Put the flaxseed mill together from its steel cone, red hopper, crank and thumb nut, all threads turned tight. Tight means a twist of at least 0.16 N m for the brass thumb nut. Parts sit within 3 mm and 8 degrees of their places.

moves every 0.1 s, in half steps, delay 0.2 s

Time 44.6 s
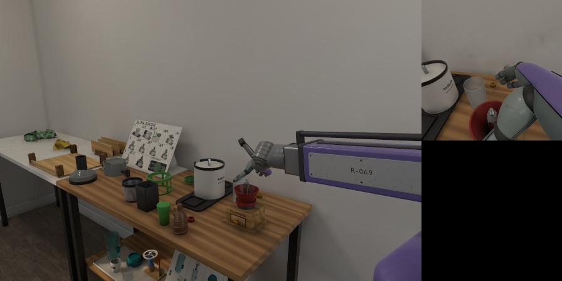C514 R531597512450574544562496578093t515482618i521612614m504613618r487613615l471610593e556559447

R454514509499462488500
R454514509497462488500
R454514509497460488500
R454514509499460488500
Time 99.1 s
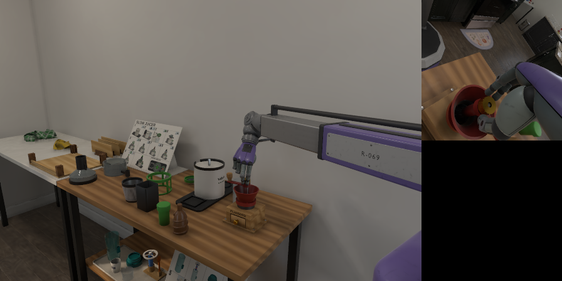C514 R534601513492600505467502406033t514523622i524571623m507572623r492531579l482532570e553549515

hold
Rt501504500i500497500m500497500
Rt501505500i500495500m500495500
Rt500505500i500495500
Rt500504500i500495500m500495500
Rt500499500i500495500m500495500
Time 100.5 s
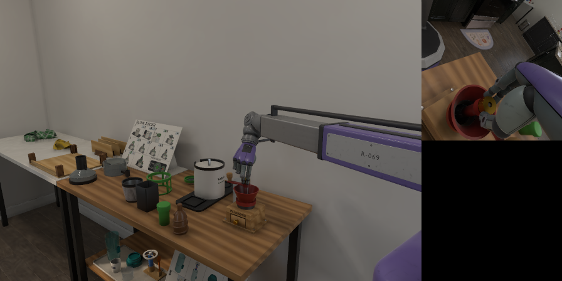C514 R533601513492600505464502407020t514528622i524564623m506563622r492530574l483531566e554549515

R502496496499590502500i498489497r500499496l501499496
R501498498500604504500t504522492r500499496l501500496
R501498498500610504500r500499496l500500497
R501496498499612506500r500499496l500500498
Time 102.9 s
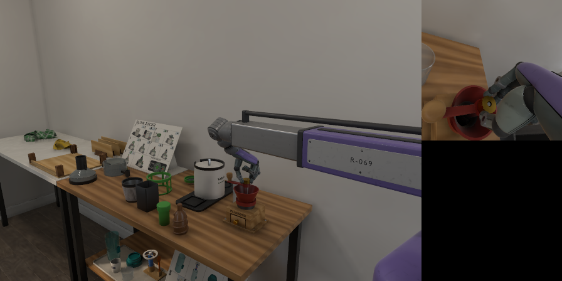C514 R534602513499600497600501504019t515529622i524565623m506563623r492528564l483531556e522550490

R502496501500502500500
hold
hold
Rt503515495i498489497m500494497
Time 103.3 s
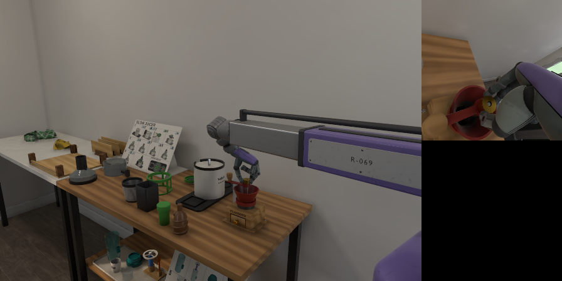C514 R534602513499600496600501500019t515529622i524565623m506563623r492528564l483531556e522550491

Rt501505498i499496499m500498499r500500499
Rt500499500i500501500m500501500r500500501
Rr499500500
Ri500501500r500500499
Rt501500500m500501500r500500499
Rt501497500i500503500m500503500
Rt501495500i500505500m500507500r500500503l500500503
Rm501507500r500500505l499500505
Rt500498500i499502500m501504500r499502508l499501510
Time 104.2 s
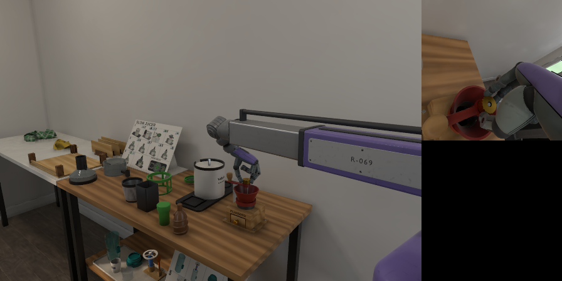C514 R534601513499600496600501500027t515526622i524568623m505567623r492528565l483531557e522549491

R503498499500496500500r499501506l500500506
R501498498500474500500t500501500r499502505l500501505
R501500498500450500500r500502504l500501504
R501498498501422498500r500501503
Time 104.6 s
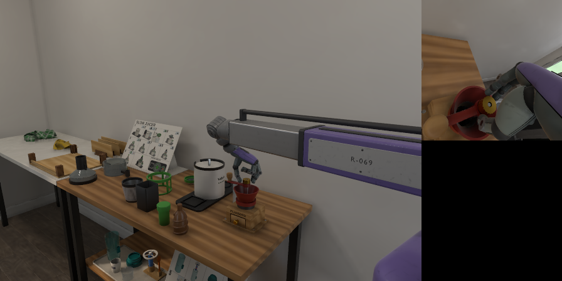C514 R534601514499600496600501507034t515523622i524572623m506572623r492529574l482531565e522549490

R501498498504402497500r500501502
R502496496504392497500l500501502
R504496497504392497500
R503498499504392497500l500500502
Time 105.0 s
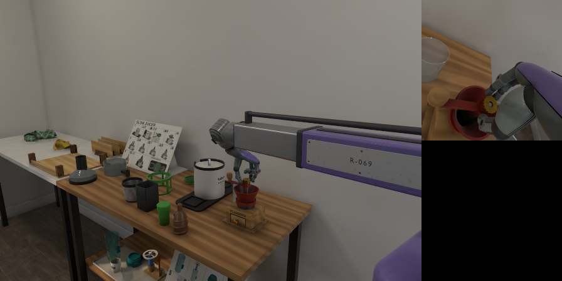C514 R533602513502600497582500558033t515524622i523572623m506572623r492531577l482532568e529550475

R501498498504392497500
R502498496503390499500
R504498497503390499500
R504498497504392500500
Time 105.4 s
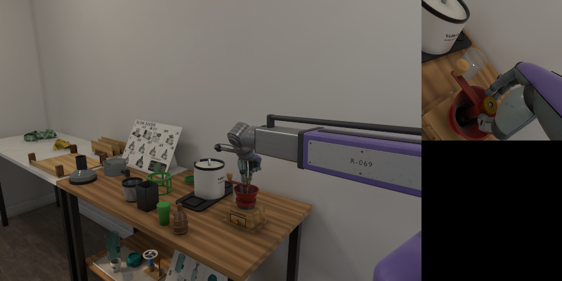C514 R533602513506600501518498598033t515524622i523572623m506572623r491531578l482532570e546550465

R503496499504392502500
R504496500502392501500
R504496500502392501500
R503498499502392501500
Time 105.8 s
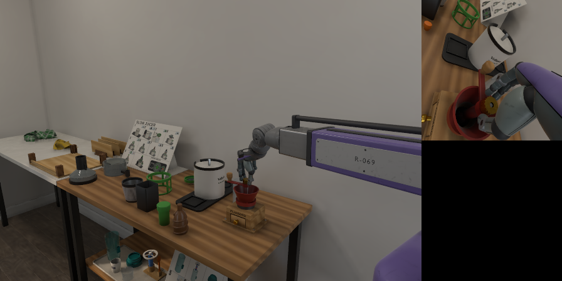C514 R533602513505600506444498583033t515524622i523572623m506572623r491531578l482532570e563550469

R503498499500390500500
R502498501501390498500
R502498501501390498500
R503496499498390499500
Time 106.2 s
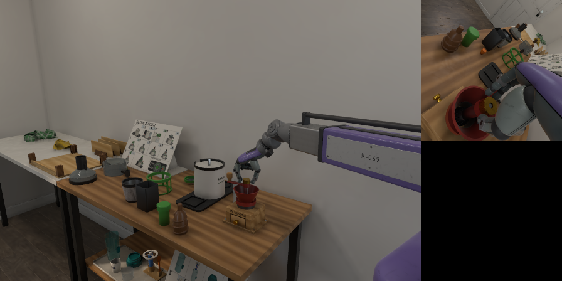C514 R533602513501599510402499520033t515524622i523571623m506572623r491531578l482532570e571550485

R504496500499390497500
R504498502499390497500
R502498501499394497500
R502496501499408497500
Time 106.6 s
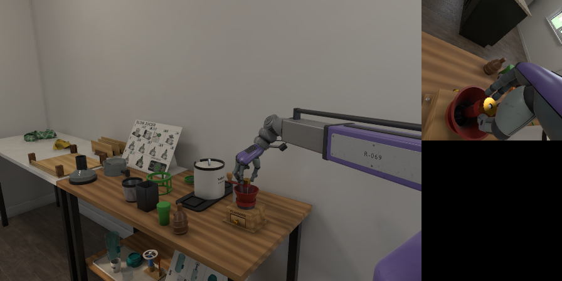C514 R533601513495599510416501446033t515524622i523572623m506572623r491531578l482532570e565550505

R502496501499426497500
R503498499499456497500
R503498499
R503498499499496497500
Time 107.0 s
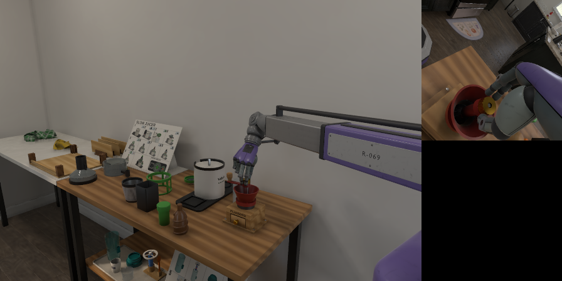C514 R533601513491599506462502408033t515524622i523571623m506572623r491531578l482532570e555549514

hold
R501498498
Rt500503500i500496500m500496500
Rt500505500i500494500m500495500
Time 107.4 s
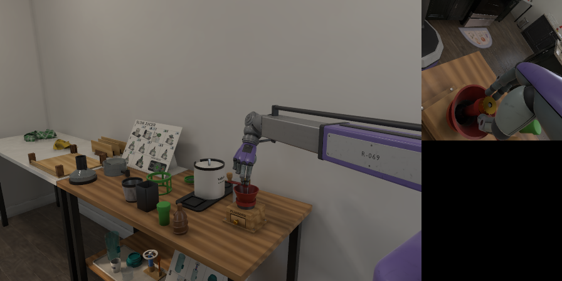C514 R534602513492600506465503406033t515524622i523572623m506572623r491531578l482532570e554549515

Ri500494500m500495500
Rt500501500i500494500m500495500
Rt500499500i500494499m500495500
Ri500499500m500495500
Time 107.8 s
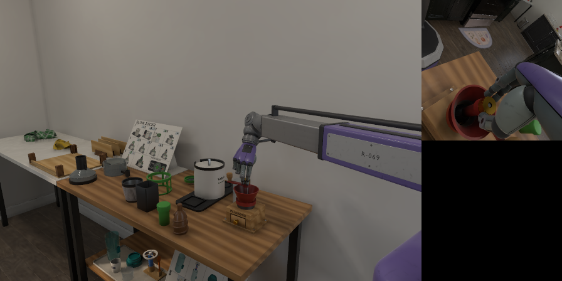C514 R534602513492600506465502406025t515527622i524566623m506567623r491531578l482532570e554549515

Rm500495500
Rt500508498i499496499m500497499
Rt501519494i499490498m499492496r500499496l501500497
Rt502522492i498488497m499490495l502499496
R503498499499514502500t503524491i498487496m499488494r500499496
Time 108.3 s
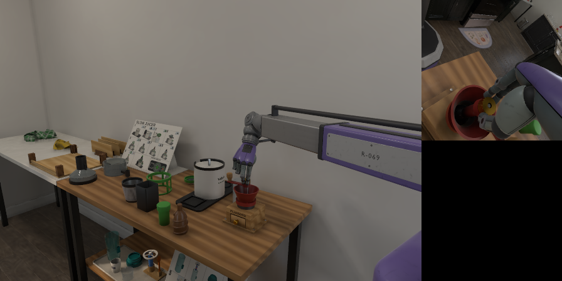C514 R533602513492600506465502406021t515527622i524564623m506563623r492531577l482532569e554549515

R503496499499536502500r500499496l502499496
R501496498499564502500r500499496l501499496
R501496498499588502500t503524491i498486497m500488495r500499496l501499496
R501496498500600504500t503527489i497484496m500486494r500499496l501499496
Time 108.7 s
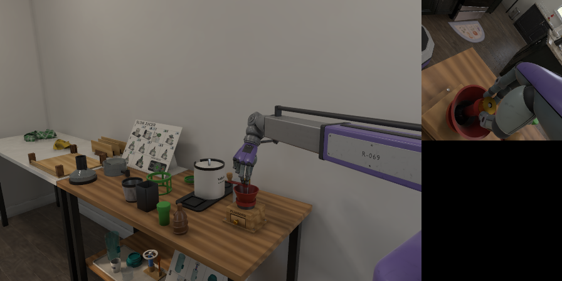C514 R533602513493600507443502418019t515528621i524563623m506562622r492530573l483530564e559550512

R501496498500606504500t504530487i497483495m500485493r500499496l501500497
R501496498500608504500t504532485i497483494m499484492r500499496
R501496498500608504500r500499496l500501499
R501496498500606504500r500500496l500501499
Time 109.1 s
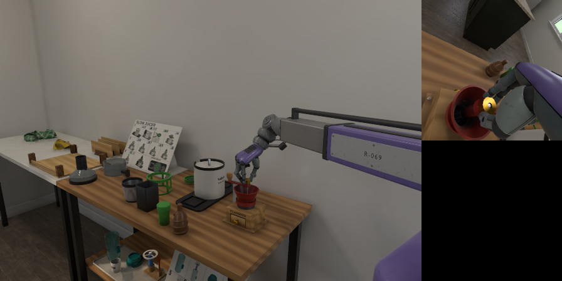C514 R533602513498600509403500477019t515528622i524563623m506562623r492529569l484530559e570550495

R501496498500608504500
R501496498499606502500t504531486i497482495r500500497l500501499
R501496498499606502500
R498496499500606500500
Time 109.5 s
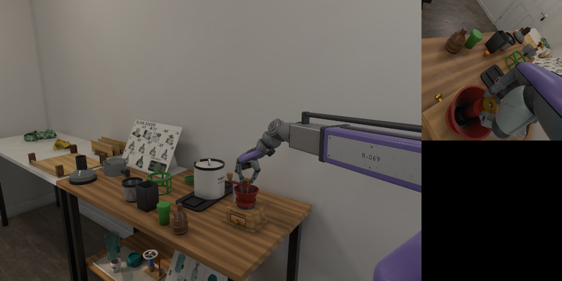C514 R534602513503600507414499551019t515530621i523564623m505563623r492529566l483531557e569550476

R498498499500606500500i498480494r500501498
R500498500500606500500
R500498500501606498500
R500496500499596497500
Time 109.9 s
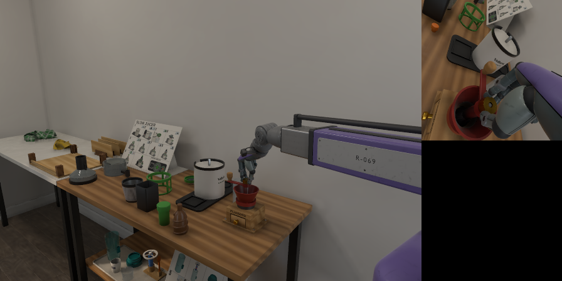C514 R534602514505600502473500596018t514530621i525563623m505563623r492529564l483531557e556550466

R500496500500578496500
R503496499499566497500
R503496499499560497500t510530486m500482491
R503496499499560497500
